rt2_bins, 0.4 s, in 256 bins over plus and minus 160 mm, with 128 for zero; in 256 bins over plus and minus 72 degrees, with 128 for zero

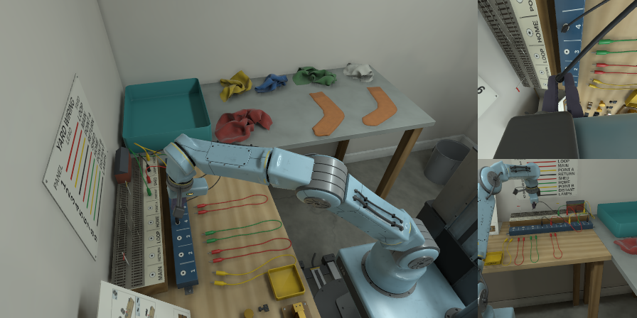R 693 -204 176, 24 1 -97, -96 -14 -24, 10. Base. Camera 624 348 865, -14 -71 -69, -98 20 0

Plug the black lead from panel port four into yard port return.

0 156 160 129 106 125 194 254 128 128 128
